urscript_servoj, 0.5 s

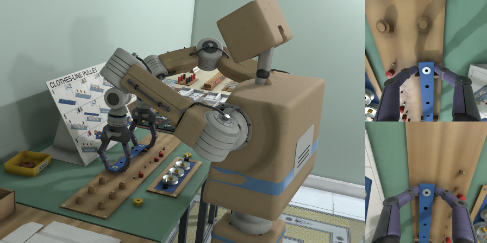R joints 115 -5 -127 64 -63 35 -31, 483 -104 26, 0 0 -100, -98 -19 0, 29, tips 0 -22 147, 0 24 147. L joints 117 2 -120 81 -65 27 0, 441 110 27, 0 0 -100, 98 18 0, 32, tips 0 25 146, 0 -24 146. Torso joints 373. Base. Camera -325 1147 635, 44 -84 -32, -87 -49 9
servoj([2.0031, -0.0862, -2.2101, 1.1088, -1.1065, 0.6126, -0.5346]) # right
rq_move(196) # right
set_thumb([0.000, -0.022, 0.147]) # right
set_index([0.000, 0.024, 0.147]) # right
servoj([2.0388, 0.0368, -2.0964, 1.4158, -1.1273, 0.4685, -0.0072]) # left
rq_move(190) # left
set_thumb([0.000, 0.025, 0.146]) # left
set_index([0.000, -0.024, 0.146]) # left
set_torso([0.373])
set_base([0.000, 0.000, 0.0000])

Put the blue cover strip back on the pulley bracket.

servoj([2.0114, -0.0823, -2.2066, 1.1153, -1.1109, 0.6154, -0.5349]) # right
rq_move(230) # right
set_thumb([0.000, -0.012, 0.143]) # right
set_index([0.000, 0.010, 0.143]) # right
servoj([2.0464, 0.0371, -2.0927, 1.4165, -1.1322, 0.4751, -0.0077]) # left
rq_move(230) # left
set_thumb([0.000, 0.014, 0.143]) # left
set_index([0.000, -0.010, 0.143]) # left
